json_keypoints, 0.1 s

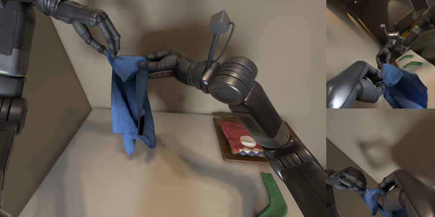R 427 96 1332, -2 98 -17, 100 2 0, 0, tips 16 45 122, 22 59 126, 4 58 125, -12 52 122, -27 54 109. L 449 196 1348, 2 -34 -94, -4 94 -34, 0, tips 15 -46 121, 22 -57 126, 4 -55 124, -13 -52 122, -28 -54 109. Base. Head 6 41. Camera 77 10 1490, 75 7 -66, 10 -100 0
{"right": {"points": [429.7, -21.7, 1352.5, 417.5, 96.3, 1331.9, 437.5, 96.6, 1331.9], "thumb": [16.2, 44.7, 121.9], "index": [21.5, 59.2, 126.2], "middle": [3.9, 57.6, 124.6], "ring": [-12.0, 52.4, 122.0], "little": [-27.2, 54.0, 109.2]}, "left": {"points": [447.2, 237.0, 1461.1, 448.9, 205.2, 1345.0, 449.8, 186.4, 1351.8], "thumb": [15.1, -46.0, 121.3], "index": [22.4, -56.9, 125.6], "middle": [3.8, -55.3, 124.2], "ring": [-12.7, -51.9, 121.9], "little": [-27.9, -53.8, 109.0]}, "base": [0.0, 0.0, 0.000], "head": [0.098, 0.722]}

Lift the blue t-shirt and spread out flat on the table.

{"right": {"points": [429.7, -21.7, 1352.6, 417.4, 96.3, 1331.9, 437.4, 96.6, 1332.0], "thumb": [17.4, 61.3, 114.4], "index": [20.1, 42.9, 119.8], "middle": [4.6, 52.6, 122.5], "ring": [-12.0, 52.7, 122.0], "little": [-27.1, 54.0, 109.2]}, "left": {"points": [447.2, 236.9, 1461.3, 448.9, 205.2, 1345.1, 449.8, 186.4, 1352.0], "thumb": [15.1, -37.0, 123.3], "index": [21.4, -57.9, 124.6], "middle": [3.8, -59.3, 124.2], "ring": [-12.6, -59.9, 121.9], "little": [-28.9, -60.8, 109.0]}, "base": [0.2, -0.2, 0.000], "head": [0.100, 0.723]}
